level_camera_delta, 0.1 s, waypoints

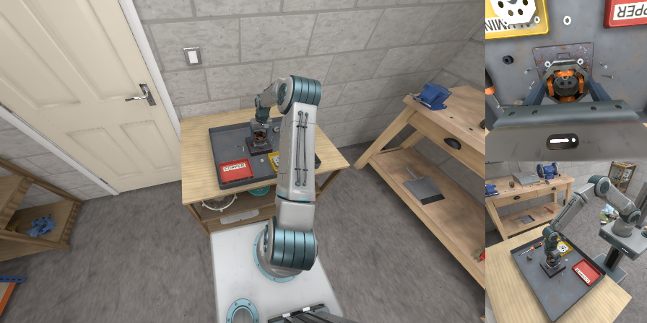R 97 661 693, -1 100 -1, -97 -1 -25, 80. Base. Camera 756, 0 79 61, 100 0 0

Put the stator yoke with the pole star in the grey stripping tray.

R485475494500500500490 B500500500
